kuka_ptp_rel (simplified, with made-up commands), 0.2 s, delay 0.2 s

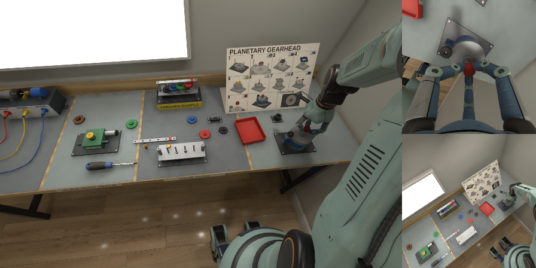R joints 30 23 109 -4 36 65, 390 -261 124, 1 -13 -99, -2 -99 13, 18, tips 0 -17 146, 16 8 146, -15 8 147. Torso joints 267. Base. Head -6 58. Camera 42 203 700, 53 -5 -85, -10 -99 0

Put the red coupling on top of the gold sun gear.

PTP_REL {A1 -0.26, A2 0.35, A3 0.20, A4 -0.97, A5 -0.65, A6 1.05}
GRIP(3.4)
